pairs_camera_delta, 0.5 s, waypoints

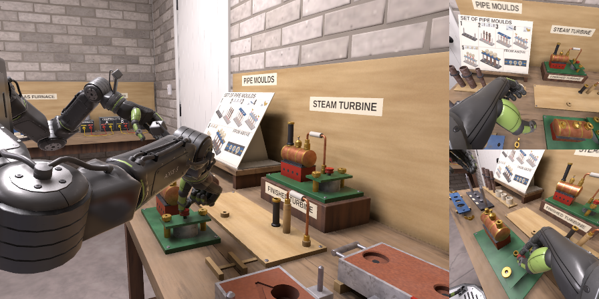R -90 129 758, -40 80 44, 58 -15 80, 0, tips 15 37 124, 16 56 126, 6 44 74, -10 40 66, -21 39 59. L -221 -44 1012, 46 83 -31, -71 13 -69, 62, tips 15 -8 124, 21 -85 125, 4 -86 126, -13 -86 122, -28 -88 109. Camera 1196, -1 -98 -18

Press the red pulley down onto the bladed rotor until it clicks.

R: position x=-1 y=+14 z=+1 rotation rx=-0.1 ry=+0.0 rz=+0.0 thumb thumb_x=+0 thumb_y=+0 thumb_z=-1 index index_x=+0 index_y=+0 index_z=+0 middle middle_x=+0 middle_y=+0 middle_z=+0 ring ring_x=+0 ring_y=+0 ring_z=+1 little little_x=+0 little_y=+0 little_z=+0 | L: position x=+0 y=+0 z=+0 thumb thumb_x=+0 thumb_y=+0 thumb_z=+0 index index_x=+0 index_y=+0 index_z=+0 middle middle_x=+0 middle_y=-1 middle_z=+0 ring ring_x=+0 ring_y=-1 ring_z=+0 little little_x=+0 little_y=+1 little_z=+0
